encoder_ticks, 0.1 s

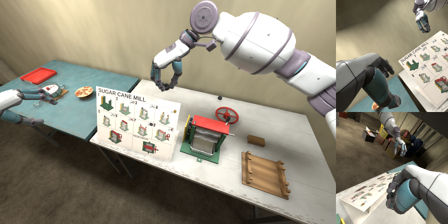R joints 96 38 -67 105 103 -74 -32, 624 7 328, 1 3 -100, -11 99 3, 17, tips 22 37 153, 35 74 155, 8 75 154. L joints 106 107 -102 117 151 -22 -73, 539 501 262, 45 -29 -85, -72 45 -53, 71, tips 21 -12 153, 34 -104 155, 9 -104 154. Torso joints 509. Base. Head 0 48. Camera 175 0 658, 67 0 -74, 0 -100 0
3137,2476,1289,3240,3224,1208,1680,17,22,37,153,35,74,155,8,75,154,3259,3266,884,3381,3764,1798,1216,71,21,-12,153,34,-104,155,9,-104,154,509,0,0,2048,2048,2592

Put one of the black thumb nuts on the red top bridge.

3119,2511,1301,3289,3248,1197,1664,2,25,65,144,32,58,149,8,63,148,3258,3265,885,3380,3763,1799,1216,71,21,-12,153,34,-104,155,9,-104,154,509,0,0,2048,2048,2592
